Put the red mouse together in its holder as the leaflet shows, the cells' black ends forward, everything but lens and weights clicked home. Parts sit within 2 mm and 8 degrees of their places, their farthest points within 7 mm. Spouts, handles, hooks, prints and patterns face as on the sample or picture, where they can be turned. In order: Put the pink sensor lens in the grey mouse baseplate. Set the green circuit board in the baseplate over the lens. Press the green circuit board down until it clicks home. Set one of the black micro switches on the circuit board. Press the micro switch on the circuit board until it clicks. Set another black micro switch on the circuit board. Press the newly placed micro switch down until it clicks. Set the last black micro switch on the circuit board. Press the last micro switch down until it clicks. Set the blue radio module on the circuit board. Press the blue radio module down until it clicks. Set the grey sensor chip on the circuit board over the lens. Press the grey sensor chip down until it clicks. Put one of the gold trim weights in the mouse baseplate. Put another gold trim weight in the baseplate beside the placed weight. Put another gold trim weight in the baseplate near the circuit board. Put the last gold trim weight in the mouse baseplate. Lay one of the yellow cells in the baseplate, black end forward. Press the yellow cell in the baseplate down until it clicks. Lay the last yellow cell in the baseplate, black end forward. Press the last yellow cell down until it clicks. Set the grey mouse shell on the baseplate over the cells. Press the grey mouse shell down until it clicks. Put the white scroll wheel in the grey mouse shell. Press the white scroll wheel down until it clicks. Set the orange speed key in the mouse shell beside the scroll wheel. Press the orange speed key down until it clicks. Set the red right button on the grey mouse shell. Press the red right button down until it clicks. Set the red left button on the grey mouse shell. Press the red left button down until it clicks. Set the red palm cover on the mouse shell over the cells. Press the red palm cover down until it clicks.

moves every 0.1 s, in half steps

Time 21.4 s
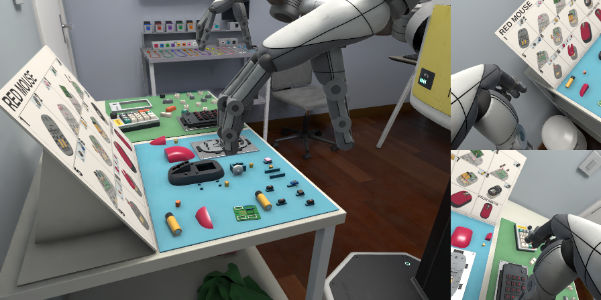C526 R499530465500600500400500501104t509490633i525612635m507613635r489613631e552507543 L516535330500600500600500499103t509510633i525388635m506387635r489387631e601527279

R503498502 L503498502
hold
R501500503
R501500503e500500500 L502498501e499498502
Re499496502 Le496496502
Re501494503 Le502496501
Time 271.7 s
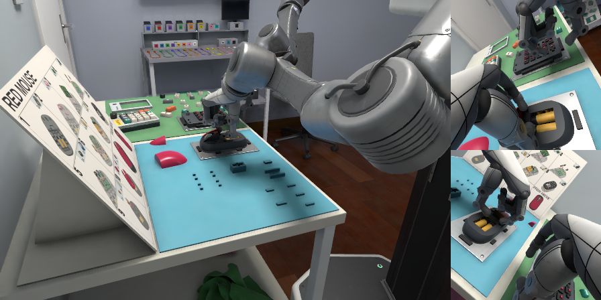C526 R507576472489599487414484451020t516526622i517576623m507547580r489543571e563495566 L498581440500600507562506422010t517469622i518430624m507453580r489456571e546531334

L493498496
L495498497
hold
L502496497500504500500
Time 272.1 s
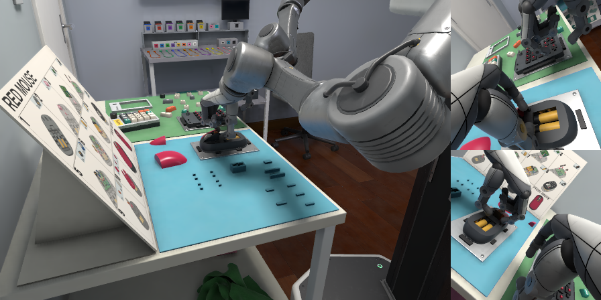C526 R507576472489599487414484451020t516526622i517576623m507547580r489543571e563495566 L497581440500600507561506421010t517469622i518431624m507453580r489456571e545530334

L502488497500514500500
L499482497500522500500
L496480495500528500500
L496484495500526500500
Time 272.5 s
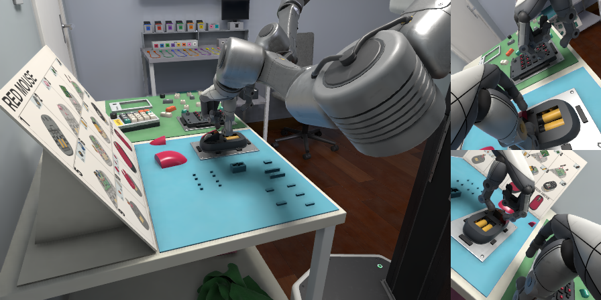C526 R507576472489599487414484451020t516526622i517576623m507547580r489543571e563495566 L496578439500600507548506412010t517469622i518430624m507453580r489456571e540524332

hold
hold
hold
hold
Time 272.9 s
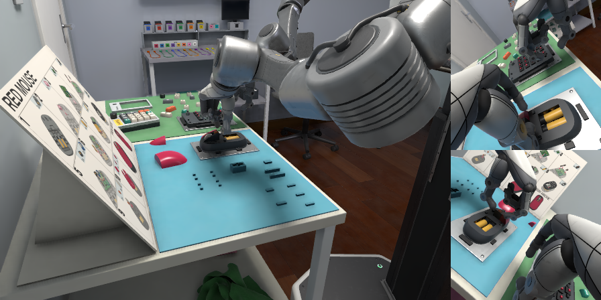C526 R507576472489599487414484451020t516526622i517576623m507547580r489543571e563495566 L496577439501600507545506411010t517469622i518430624m507453580r489456571e537521331

L498496496498502496500
L490496494491502492500
L480496491485504487500
L475498490480504482500
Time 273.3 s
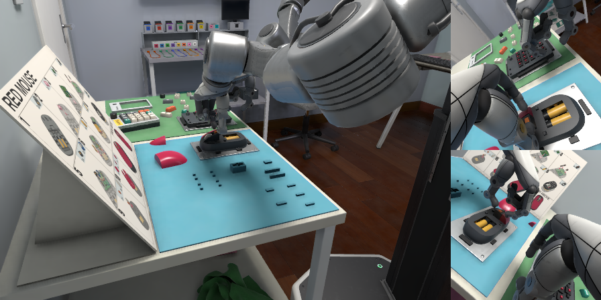C526 R507576472489599487414484451020t516526622i517576623m507547580r489543571e563495566 L493577437508600499543496410010t517469622i518430624m507453580r489456571e532516333

L477496491480504482500
L483496493483504486500
L491500492
L498504496497500498500
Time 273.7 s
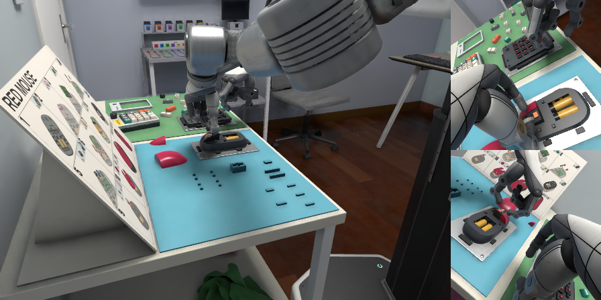C526 R507576472489599487414484451020t516526622i517576623m507547580r489543571e563495566 L490578436517598489540483410010t517469622i518430624m507453580r489456571e524508338

L501508498
L503510499
L504514498e500502504
L504520498
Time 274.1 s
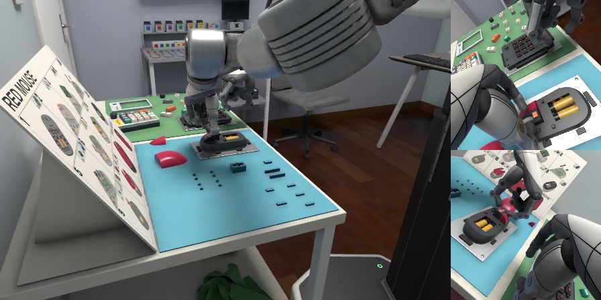C526 R507576472489599487414484451020t516526622i517576623m507547580r489543571e563495566 L490579436516598489540483410009t517469622i518433622m507453580r489456571e524508339

L503526495i499497501
L506530494i499496503
L507530492i498493505
L508532491i498491508
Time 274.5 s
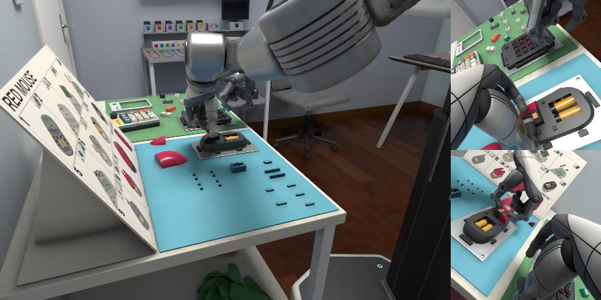C526 R507576472489599487414484451020t516526622i517576623m507547580r489543571e563495566 L489581437516598490540484410008t516470622i520436617m507453580r489456571e524509340

Li497489509
Li497487510
Lt500497501i496486511
Li496484512
Rt500502500i500498500 Lt500501501i496478512
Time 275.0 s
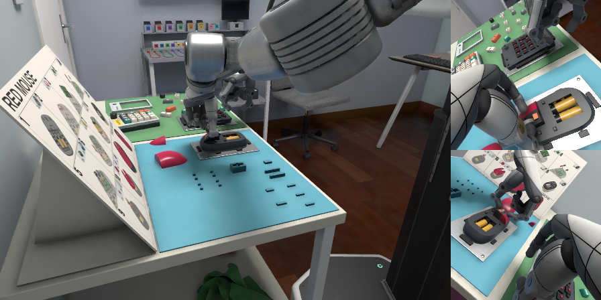C526 R507576472489599487414484451020t516526622i517576623m507547580r489543571e563496566 L489580437516598491540485410008t516470623i519437618m507453580r489456571e524509340

Rt500501500 L509522489t499504500i495473510
R498498499t500509498i501491497m500500498r500500499 L509512489t499505500i495471509
R490496494500494500500t500501500i500499500m500501500r500501500 L509490489i495470508
R479492488501486498500t500503500i500497500r500500499 L509466492497496501500i495471507
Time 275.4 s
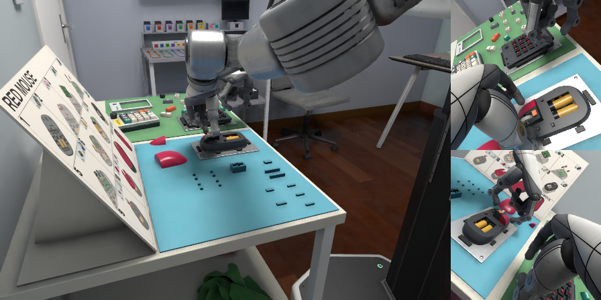C526 R505576471489599487416484448013t516530621i518571623m507547580r489544571e563495566 L490579436517598489540483410026t515475623i515410627m507453580r489456571e524508339

R463488476502474497500t501513497i502488496m500500498r500500498 L513448494501488503500i499496500
R447482467504462498500t500500501i500500501m500500501r500499500 L523444488504478505500i502513497
R433482459504452498500m500500501r500500501 L538456478506466506500i503517497
R424484456504448498500 L548470472508456507500i502512497
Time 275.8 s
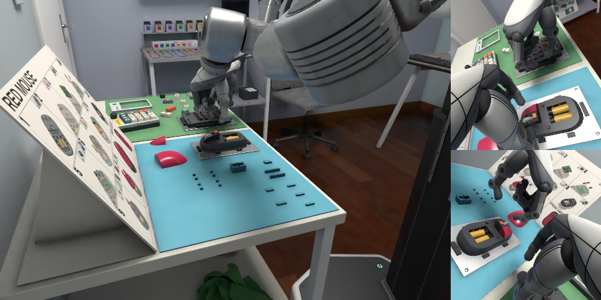C526 R493573464495599487434487426011t517531622i518571624m507547580r489543571e548486560 L495569433515599495558488419021t515475623i517421625m507453580r489456571e528509332

R419486453504446498500 L554480471508448509500
R419492456504446498500t500499500 L556488470507446511500
R421496457504446498500 L555492472507444511500
R423502458505448499500e405456369 L557498473506444513500e574570499
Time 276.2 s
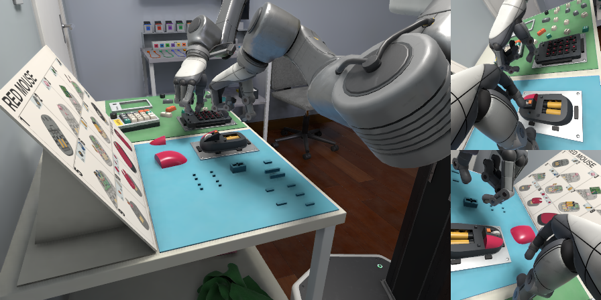C526 R476572455502599489468490406014t516530622i518572624m507547580r489544571e525470540 L506566428507600506585498447020t515475623i517424623m507453580r489456571e543524326

R426512457505448499500 L559502474504444514500
R431522460505452499500 L559506474501446514500
R439528465504458500500 L558514476501446514500
R450530471504464500500 L557524477499446513500
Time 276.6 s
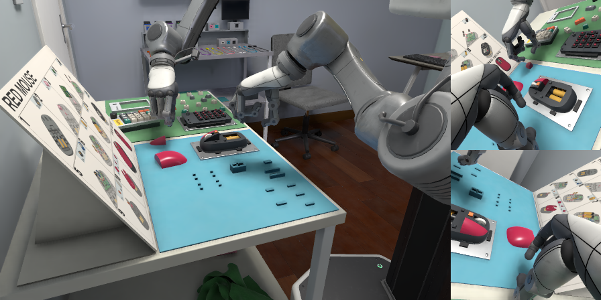C526 R462578447505600494501494400014t516530622i518572624m507547580r489544571e512472514 L517568423493599508598508485020t515475623i517424623m507453580r489456571e560538329

R464526479502474501500e493570420 L553534480497448512500e574554540
R479516488502484501500e502560448 L549538482497454512500e564542537
R491508495 L538534487497466510500
L525524493497478505500
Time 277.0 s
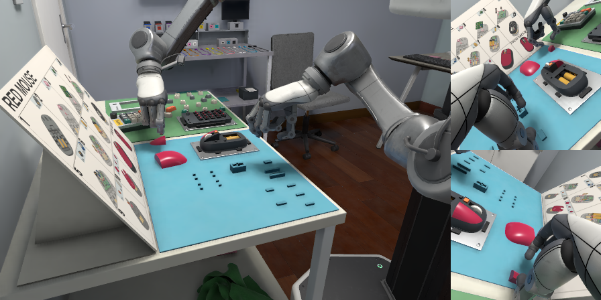C526 R457581445506600495512494401014t516530622i518572624m507547580r489544571e511482502 L525575419484599504598515514020t515475623i517424623m507453580r489456571e575548336

L511512497
L505504499497496501500
hold
L503500499500500500500
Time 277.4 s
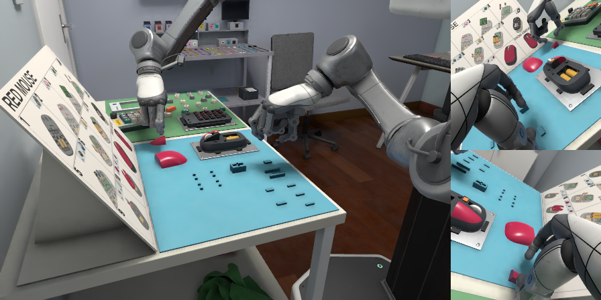C526 R457581445506600495512495401014t516530622i518572624m507547580r489544571e511482502 L526576419483599502597516517020t515475623i517424623m507453580r489456571e577549338

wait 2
L502498501
hold
R503498502
L501498503
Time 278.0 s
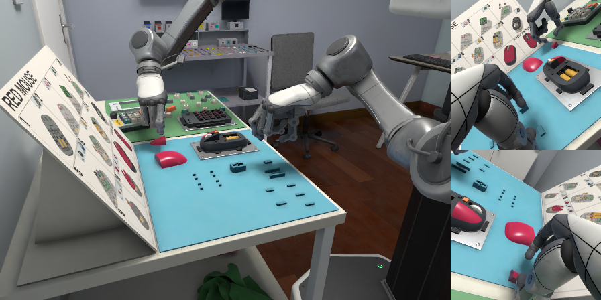C526 R457581445506600495512495401014t516530622i518572624m507547580r489544571e511482502 L526576419483599503597516517020t515475623i517424623m507453580r489456571e577549337

R503496502
hold
hold
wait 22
R504504500
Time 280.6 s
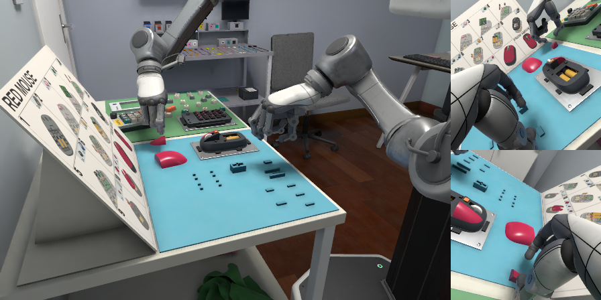C526 R457581445506600495511495401014t516530622i518572624m507547580r489544571e511482502 L525576419483599503597516517020t515475623i517424623m507453580r489456571e577549338

R504512500500498500500
R504522500e511544488
R504530500
R503532502
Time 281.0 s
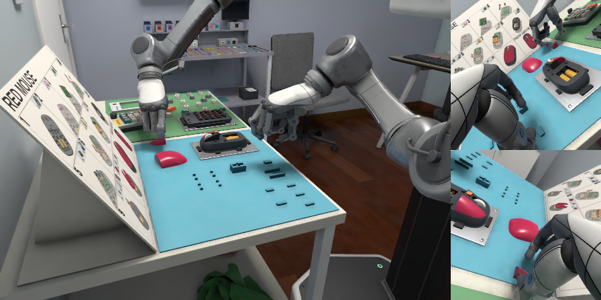C526 R458585445506600495512494401014t516530622i518572624m507547580r489544571e513488501 L525576419483599503597516517020t515475623i517424623m507453580r489456571e577549338

R503526499
R504516498e511536485
R503506499e509526492
R504502500e506516494
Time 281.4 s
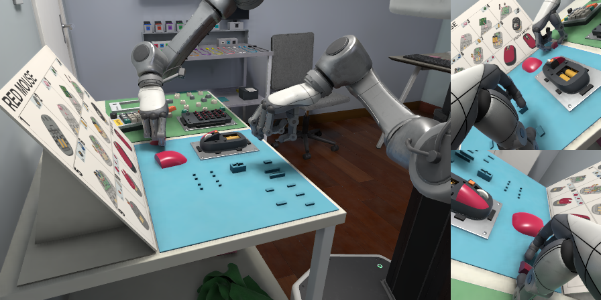C526 R457589445506600495512495401014t516530622i518572624m507547580r489544571e515494499 L525576419483599503597516517020t515475623i517424623m507453580r489456571e577549338

R504502500500498500500
R504500500
hold
hold
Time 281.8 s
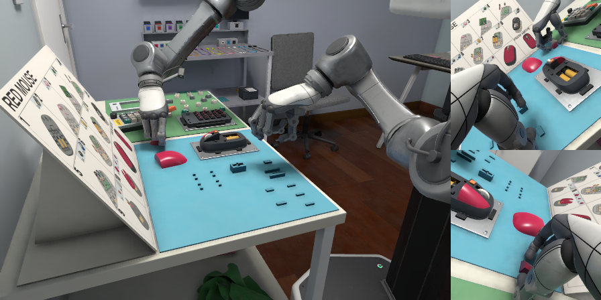C526 R457590445506600495513495401013t516530622i518572624m507547580r489544571e515494498 L525576419483599503597516517020t515475623i517424623m507453580r489456571e577549338

Rt500499501
Rt500501501i500497500
Rt501504501i501495500
Ri501494500
Rt501505500i501494500
Rt501505500i500495500
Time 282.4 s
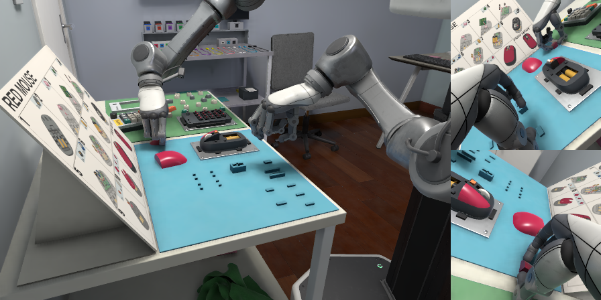C526 R457589446506600496513495401008t517533622i519566624m507547580r489544571e515494498 L525576419483599503597516516020t515475623i517424623m507453580r489456571e577549338

Rt501505500i500494500
Rt500501500i500498499
Rt500502499i500497498m500500498r500500498
Rm500500496r500500497
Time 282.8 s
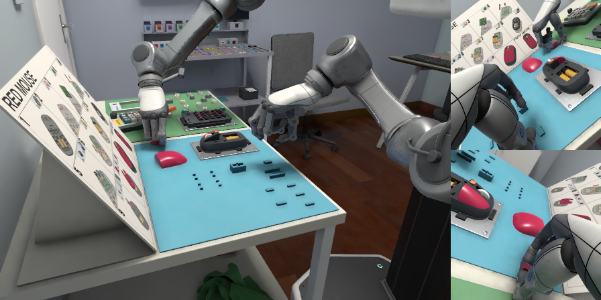C526 R458589445506600495513495401005t517534622i519564624m507547580r489544571e515494498 L525576419483599503597516517020t515475623i517424623m507453580r489456571e577549338

Rt500504499r500500497
Rm500500497r500500497
Rt500504500m500500497r500501497
hold
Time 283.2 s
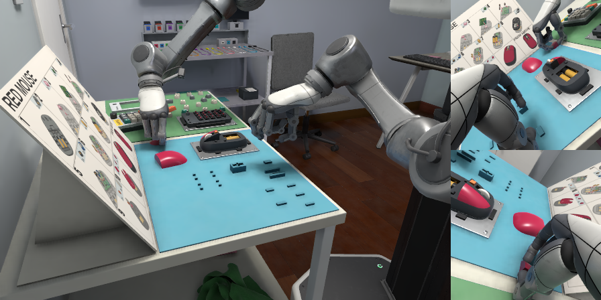C526 R457590445506600495513495401005t517535622i519564623m507547576r489544567e515494498 L525576419483599503597516517020t515475623i517424623m507453580r489456571e577549338

R504498500
R505492499
R508482498
R519464495
